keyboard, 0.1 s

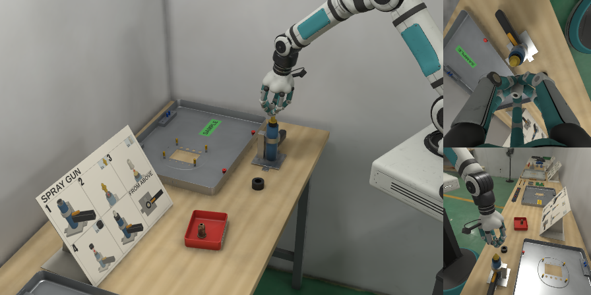R 164 953 1734, -16 98 15, -38 8 -92, 16, tips 0 -14 146, 15 -5 146, 10 14 146, -10 14 146, -14 -5 146. Camera 1191, 0 54 84, 100 1 0

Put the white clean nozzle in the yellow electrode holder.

> d3 f1 w10 e1 x15
